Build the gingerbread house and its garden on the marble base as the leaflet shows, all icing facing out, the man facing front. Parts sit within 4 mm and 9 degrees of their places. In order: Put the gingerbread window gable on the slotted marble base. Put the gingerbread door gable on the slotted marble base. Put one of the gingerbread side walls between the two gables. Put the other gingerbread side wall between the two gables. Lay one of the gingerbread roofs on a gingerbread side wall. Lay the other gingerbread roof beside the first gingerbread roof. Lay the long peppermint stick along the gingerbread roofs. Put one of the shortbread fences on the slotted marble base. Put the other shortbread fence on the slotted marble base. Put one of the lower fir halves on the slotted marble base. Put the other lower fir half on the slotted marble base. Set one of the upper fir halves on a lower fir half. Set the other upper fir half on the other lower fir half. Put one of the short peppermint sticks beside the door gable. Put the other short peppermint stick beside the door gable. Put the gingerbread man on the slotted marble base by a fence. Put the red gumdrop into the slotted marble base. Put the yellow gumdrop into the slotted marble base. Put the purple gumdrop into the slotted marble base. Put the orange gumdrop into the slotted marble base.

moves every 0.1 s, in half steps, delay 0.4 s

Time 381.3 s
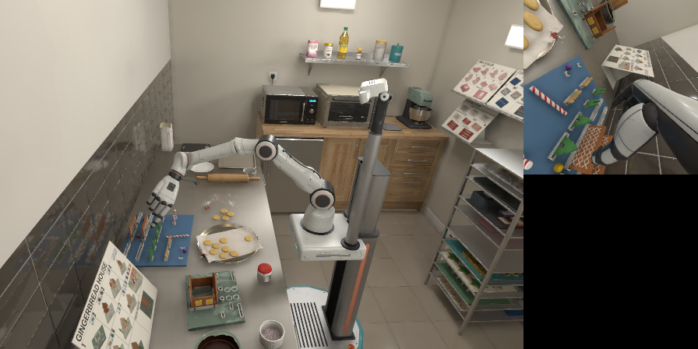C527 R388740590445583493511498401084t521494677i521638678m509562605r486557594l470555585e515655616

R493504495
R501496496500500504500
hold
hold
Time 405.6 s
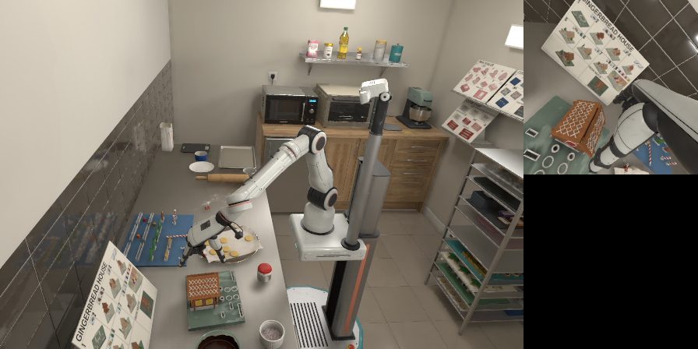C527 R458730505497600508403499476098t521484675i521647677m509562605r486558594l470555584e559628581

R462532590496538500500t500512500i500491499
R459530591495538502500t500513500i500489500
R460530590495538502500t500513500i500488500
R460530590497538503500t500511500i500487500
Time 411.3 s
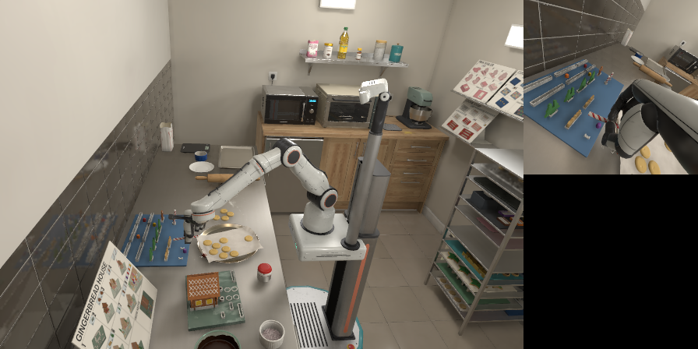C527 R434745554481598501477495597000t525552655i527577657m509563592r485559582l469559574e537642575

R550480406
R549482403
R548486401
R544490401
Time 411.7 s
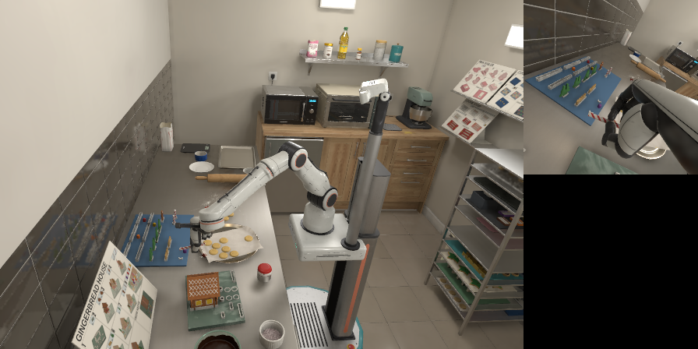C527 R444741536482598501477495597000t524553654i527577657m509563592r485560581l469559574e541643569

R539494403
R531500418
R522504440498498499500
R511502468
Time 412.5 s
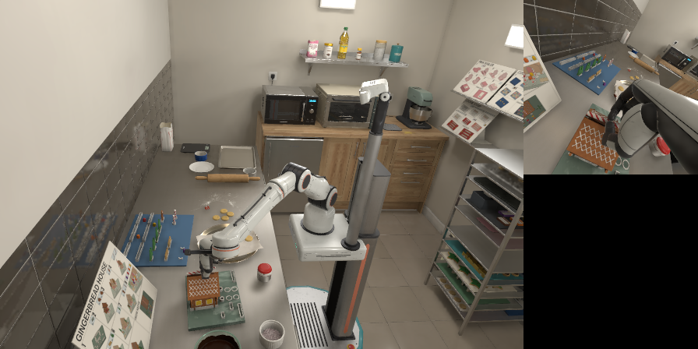C527 R460737498482598501476495597000t524553654i527577657m509563592r485560581l469559574e544656550

R501500503499502502500m500500503r500499503l501499503
R497502503499506504500m500500503l501499502
R496502505497508503500m500500503r500500502
R496502505497506501500
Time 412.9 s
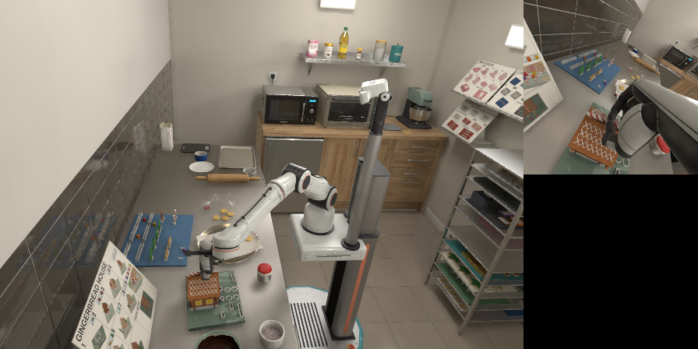C527 R460737498482598500476496597000t524553655i526577657m509563592r486559582l469558575e544657549

R499504504499504502500
R501508503
R502510501
R501508503
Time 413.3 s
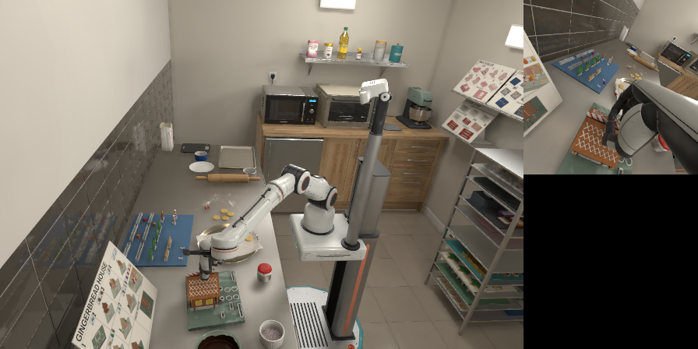C527 R459738498481598500480497598000t524553655i526577657m509563596r486559585l470557577e543658549

hold
hold
Rt500501500i500499500
Rt500501500i500499500
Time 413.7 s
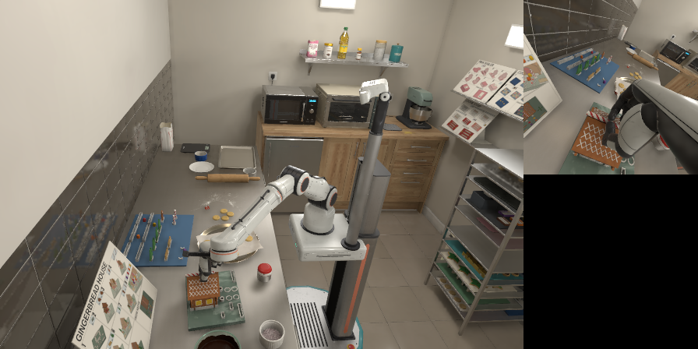C527 R459740498480598500482496598000t524553654i526577657m509563596r486559585l470557577e543659548

Rt500499500i500501500
Rt500498500i500502500
Rt500497500i500503500
Rt500496500i499504500
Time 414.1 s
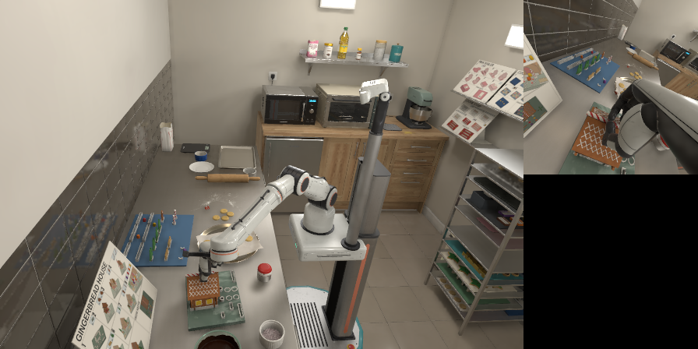C527 R459740498480598500482496598000t524553654i526577657m509563596r486559585l470557577e543659548

Rt500491502i499508500m500500503r500500503l500499502
Rt500491502l500499505
Rt500492502m500500503r500501504l500499506
Rt500501500m499500503r500500503l501499504
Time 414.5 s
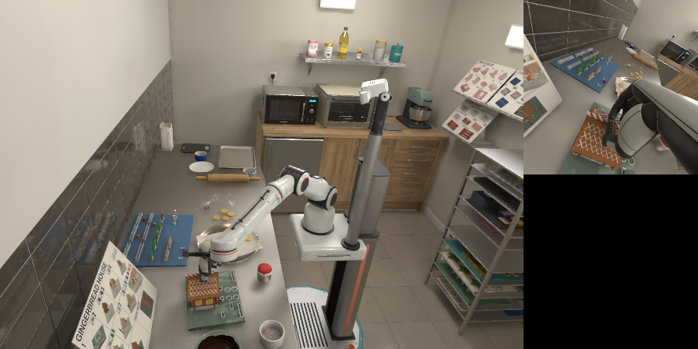C527 R459740498480598500482496598000t524552653i526580657m509563596r486559585l470557577e543659548

Rm499500503r500500503
R502498501i500499499m500500503l501500502
R503488499t500502500m500500503r500499502
R504472501m500500503l500500501
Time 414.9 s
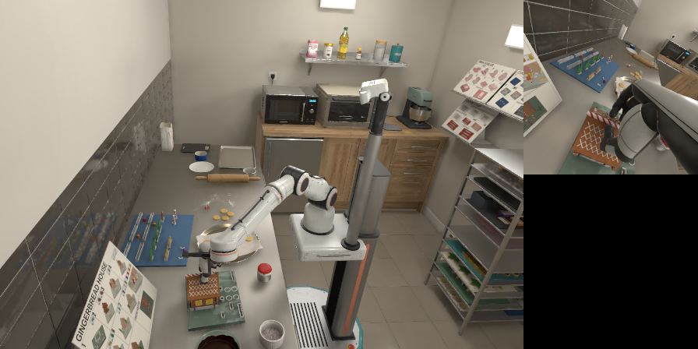C527 R459741498480598500482496598011t524543655i525587657m509563600r486559589l469556582e543659548

R503458503r500499501
R503454503m500500502r500499501
R501464503r500499501
R501482503
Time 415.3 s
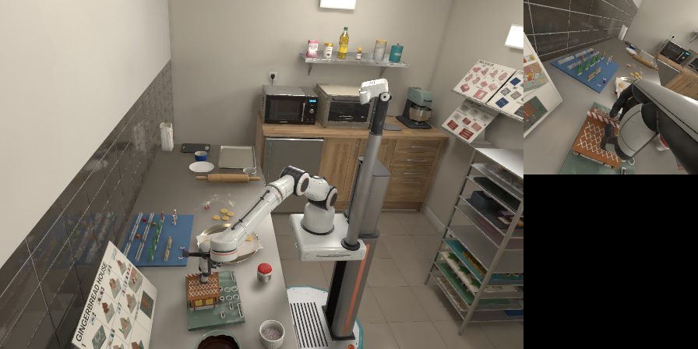C527 R459739498480598500481496598007t524546655i525587656m509562603r486559592l470556585e543659548

hold
hold
hold
Ri500500501
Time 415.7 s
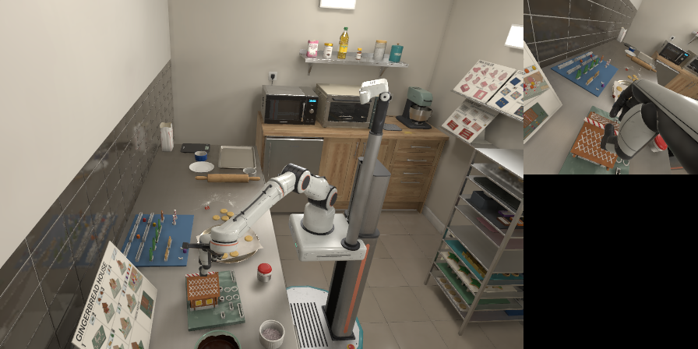C527 R459731498480598500482497598006t524547655i525587656m509562605r486557593l470555585e543657549

Rt500495505i499507508m500500505
Rt500480517i498525519m499502527
Rt501461522i501545521m498530559
Rt498448515i505550511m498571564
Rt499463505i508534501m501575542
Rt497478498i508515498m502551513
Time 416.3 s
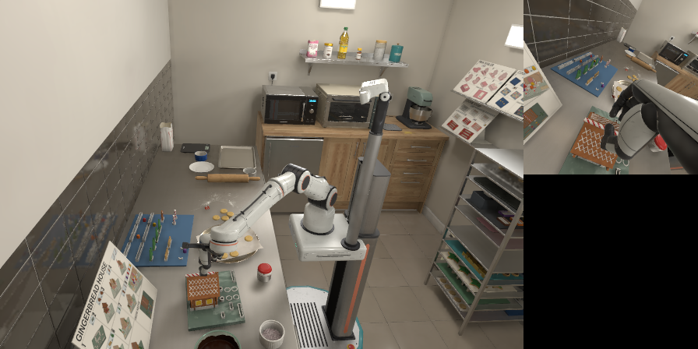C527 R459731498480598500482496598008t524546656i525588659m509562606r486557593l470555585e543657549

Rt498490497i505505498m502526500
hold
Rt500497499
hold
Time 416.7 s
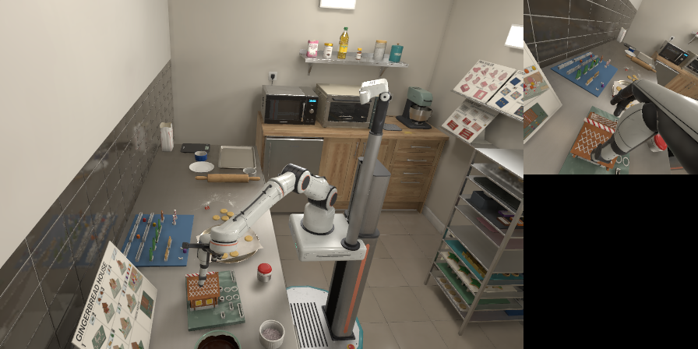C527 R459731498480598500482496598118t523494678i529644678m507623678r486557593l470555585e543657549

Ri501506498
hold
hold
hold
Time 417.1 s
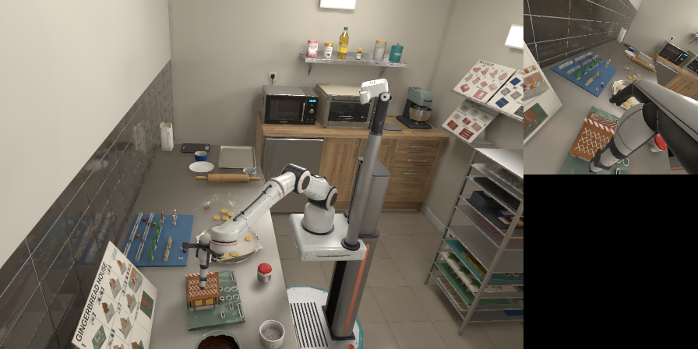C527 R459731498480598500482496598136t521484675i533643679m509649678r486557593l470555585e543657549

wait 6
R492492510501492498500t500511502i500496500m500494501
R481488520501484498500t500516502i500491500m500488501
R471486534499474497500t500516501i500492499m500488500
R467490540500468496500t500511500m500489500
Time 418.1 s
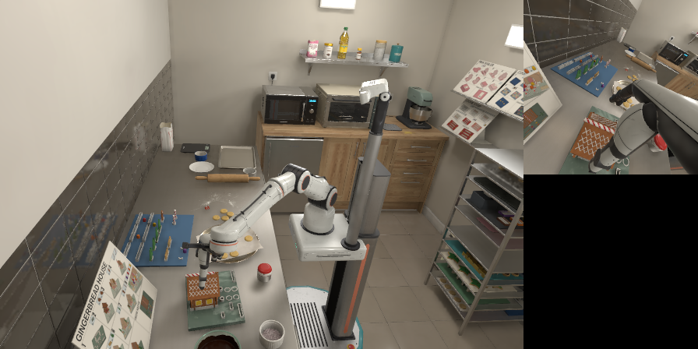C527 R459731498480598500482496598136t521484675i534645678m509649678r486557593l470555585e543657549

R462492545501466496500t500510500i500495499m500489500
R459498548501466496500t500512500i500489500m500488500
R461504549501466496500t500512500i500488500m500488500
R461510549503466499500t500510500i500489500m500488500
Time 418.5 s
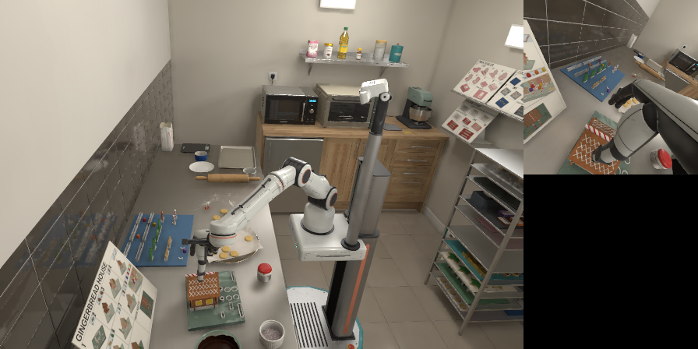C527 R453730504483598497464497593112t522502677i533635678m509636678r486557593l470555585e544650556

R462516552503466499500t500509500i500488500m500488500
R461522553503466499500t500508500i500488500m500488500
R461526555503464499500t500508500i500488500m500488500
R461528555503464499500t500508500i500488500m500487500
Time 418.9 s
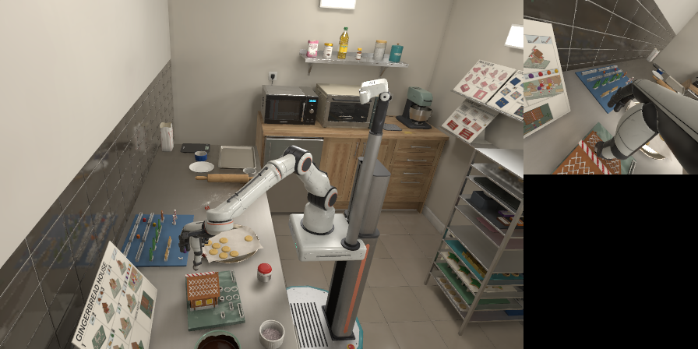C527 R444731513487599495441496580084t522516677i533622678m509620678r486557593l470555585e545642565

R462528556503466499500t500509500i500488500m500487500
R461528555503466499500t500510500i500488500m500487500
R459528555503466499500t500510500i500488500m500487500
R459528555502466501500t500511500i500488500m500493500
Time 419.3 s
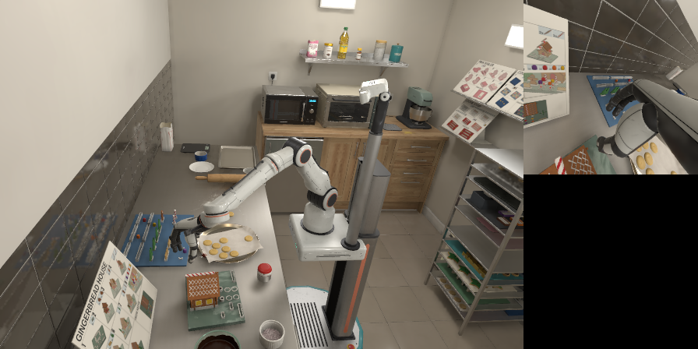C527 R436736523491599495423496564062t522524677i533609678m509607678r486557593l470555585e545639571

R460528553502466501500t500512500i500494500m500494500
R459528555504466501500t500506500i500494500
R456528556504466501500t500505500
R459528555502466501500t500503499i500497499m500497499
